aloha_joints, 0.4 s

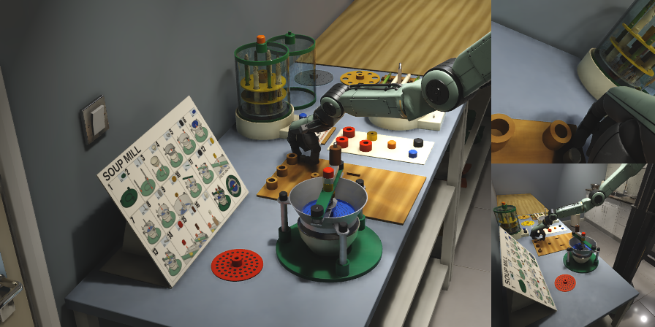R joints 16 38 36 -15 -37 23, 777 -211 9, 3 -2 -100, 87 -50 4, 12, tips 23 34 128, 24 77 130, 8 52 89, -14 49 80. Torso joints 806. Base. Camera -66 1457 1059, 46 -74 -49, -87 -50 -6
[0.277, 0.658, 0.636, -0.256, -0.642, 0.401, 0.10, 0.023, 0.034, 0.128, 0.024, 0.077, 0.130, 0.008, 0.052, 0.089, -0.014, 0.049, 0.080, 0.806, 0.000, 0.000, 0.000]

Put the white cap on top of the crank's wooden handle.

[0.277, 0.660, 0.627, -0.259, -0.635, 0.405, 0.03, 0.022, 0.039, 0.129, 0.025, 0.069, 0.130, 0.008, 0.052, 0.089, -0.014, 0.049, 0.080, 0.806, 0.000, 0.000, 0.000]
